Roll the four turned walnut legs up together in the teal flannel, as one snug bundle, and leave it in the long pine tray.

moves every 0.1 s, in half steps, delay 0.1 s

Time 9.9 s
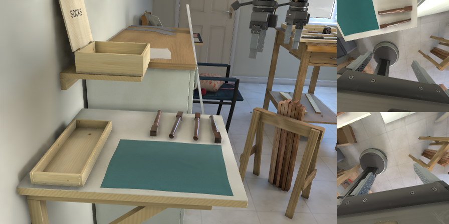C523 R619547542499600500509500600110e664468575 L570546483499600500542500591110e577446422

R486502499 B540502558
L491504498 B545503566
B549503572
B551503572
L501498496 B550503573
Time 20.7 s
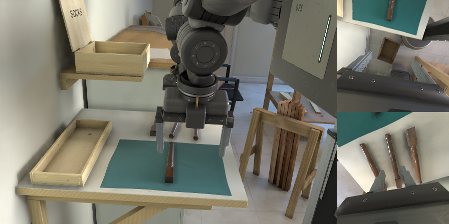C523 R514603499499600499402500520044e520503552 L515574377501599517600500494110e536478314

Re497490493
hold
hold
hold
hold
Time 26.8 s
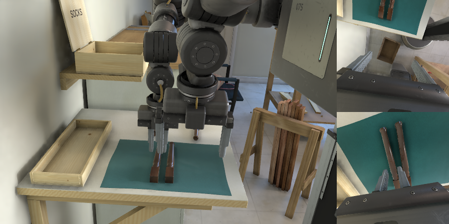C523 R498603437499600500600501494026e503507494 L515574377501598517600500494110e536478314

R535488613502502512500e504470597
R537504621500502512500e509492602
R535514624500500512500e513504605
R531514622501500514503e519506604
R517508623503502514500
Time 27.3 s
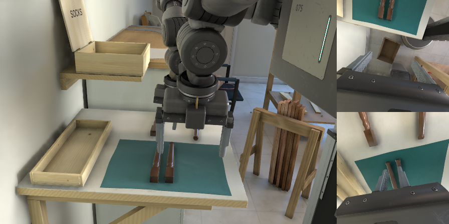C523 R506602465487599500599513493026e506504519 L515574377501599517600500494110e536478314

R503506626503502514506
R490502624503502514500
R487502614502502512500
R487500586501500508500
R489500561501500506500
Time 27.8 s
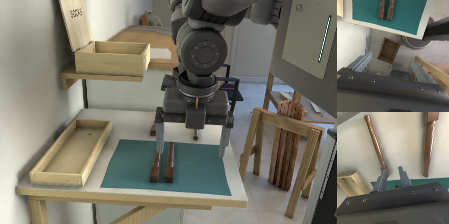C523 R506603495476597502597524492032e517506548 L515574377501599517600500494110e536478314

R494498532501500504500e520494529
Re505494507
hold
hold
hold
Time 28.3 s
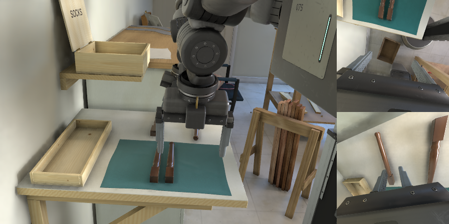C523 R505602501474597502596526492032e520505552 L515574377501599517600500494110e536478314

R486518501
R472538501500502500500
R458556504
R454562503500500500468
R462554503
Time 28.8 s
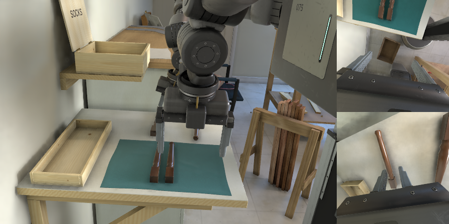C523 R499611501475597503596526491032e519513551 L515574377501599517600500494110e536478314

R474538503
R488520500
hold
hold
hold
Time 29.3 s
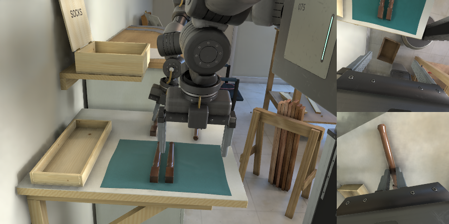C523 R495615501473596502596527492017e519515551 L516574377501599517600500494110e536478314

hold
hold
R508502501
R520482498
R539450491e495458495
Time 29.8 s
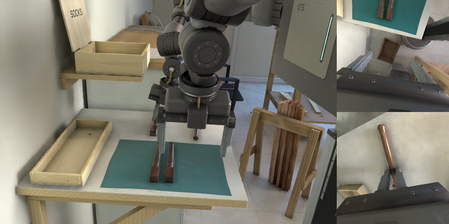C523 R495614501473596502596527492014e519514552 L515574377501599517600500494110e536478314

R552430476
R542440462
R521470472
hold
R498502500
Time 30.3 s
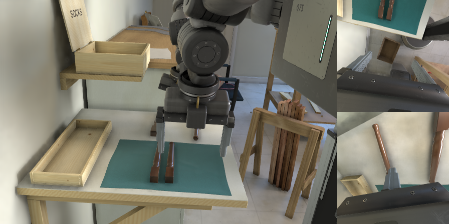C523 R504603495474597502596526492000e516506546 L515574377501598517600500494110e536478314

hold
hold
hold
hold
hold
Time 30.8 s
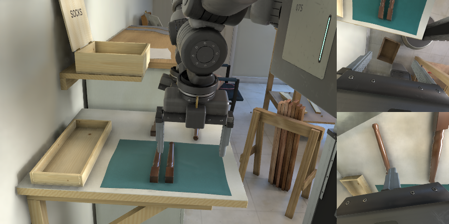C523 R504603495474597502596526492000e516506546 L515574377501599517600500494110e536478314

hold
R490514514500500500533
R478532526
R465552531
R460560526
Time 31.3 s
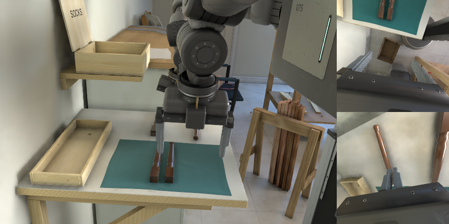C523 R501608499474597503596526492021e519511550 L515574377501599517600500494110e536478314

R464552517
R475536507
R488518500
hold
hold
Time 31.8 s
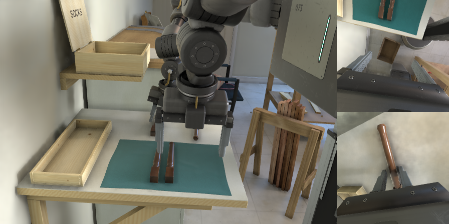C523 R494617501475597503596526492033e519517551 L515574377501599517600500494110e536478314

R500500500500500500467
hold
hold
R500500500
hold
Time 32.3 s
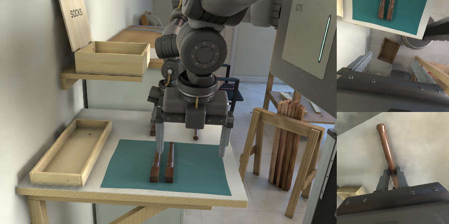C523 R494617501474597502596526492022e519517551 L515574377501599517600500494110e536478314

hold
R510484500
R524464498
R541438488e497454496
R550424472e488442480
R543434437e464444438
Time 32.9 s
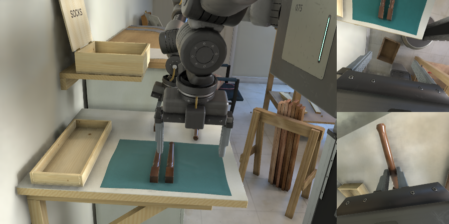C523 R500609500474597502596526492021e519509551 L515574377501599517600500494110e536478314

R528456399500498500500e440462387
R516478377e435476358
R506486369e446482349
R506492369e458488353
R508492368500498500500e472472349
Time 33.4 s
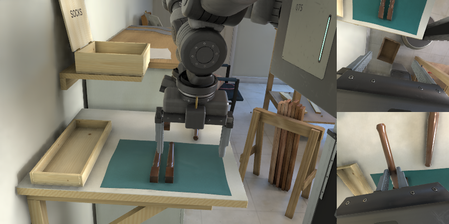C523 R505601474474597502596526492021e505503518 L515574377501599517600500494110e536478314

R506492371e486470350
R505496373500498500500e497484364
R505506375e504504379
R503522387498498500500
R504542424
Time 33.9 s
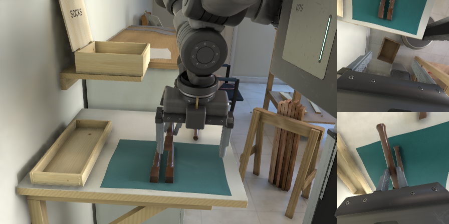C523 R506600442474597502596526494021e504501484 L515574377501599517600500494110e536478314

R501556461
R500552490
R500538500500500500510
R500520502500500500504
hold
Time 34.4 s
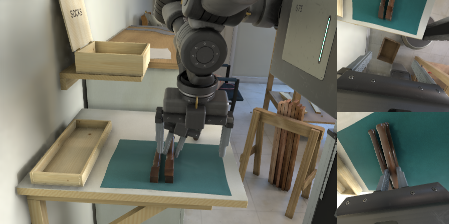C523 R506611434474597502596526494023e505511478 L515574377501599517600500494110e536478314

hold
hold
hold
hold
hold
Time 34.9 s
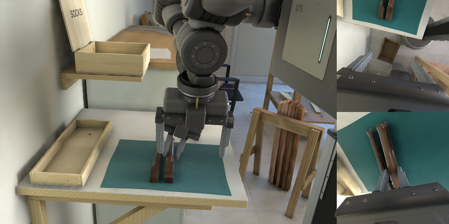C523 R506612434474597502596526494025e504511479 L515574377501599517600500494110e536478314

R502482500
R503462504500500500503
R510440519504500497500
R518432541507502495507e502430522
R532454575514504489500e504426524
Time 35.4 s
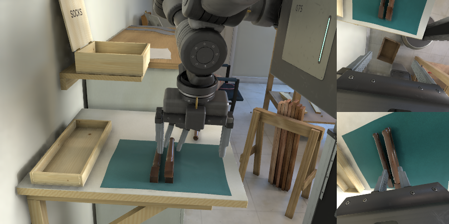C523 R508602438476597504597524494032e505502481 L515574377501599517600500494110e536478314

R546482603519506484504e502450532
R555506618523508481500e497482539
R553510622523508481504e496500543
R553512622523508481500e495508548
R555512618523508480504e495512550
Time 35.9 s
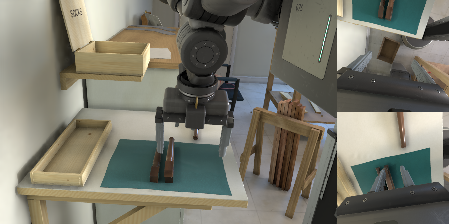C523 R521601465490597522599512492040e504496491 L515574377501599517600500494110e536478314

R554512614523508480500
R548510603521506482500
R537506581516504487500
R527504558511504492500
R514502530
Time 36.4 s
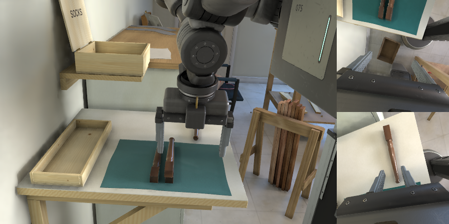C523 R531603488504593536599501488044e504500502 L515574377501599517600500494110e536478314

R506502511504502497500
hold
hold
hold
R499518504
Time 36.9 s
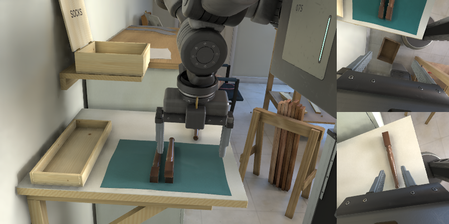C523 R532603489505593537599500487044e504500502 L515574377501599517600500494110e536478314

R496536511
R496554513
R497560515
R500552510
R501538506
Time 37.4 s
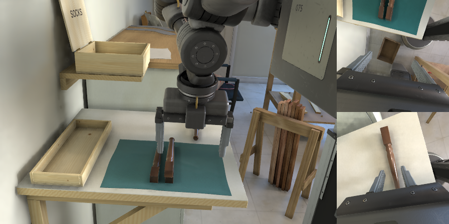C523 R531615492505593537599499487044e503512504 L515574377501599517600500494110e536478314

R500520502
hold
hold
R500498500500500500460
R500498500500500500460
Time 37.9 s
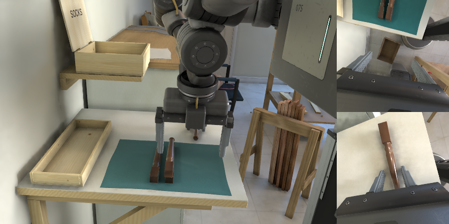C523 R531618492505593537599500487042e503514505 L515574377501599517600500494110e536478314

R502500500500500500460
R502500500500500500473
hold
hold
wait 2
R500478500e500474498
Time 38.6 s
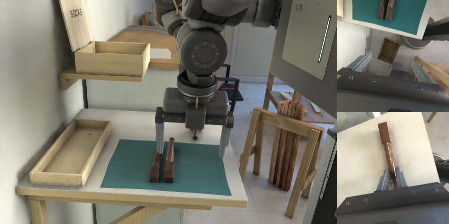C523 R531618492505593537599500487020e503514504 L515574377501599517600500494110e536478314

R498452498500498500500e501450496
R493420493500486500500
R487402486500470500500
R474424470500440500500e509420451
R461462454500412500500e511440419
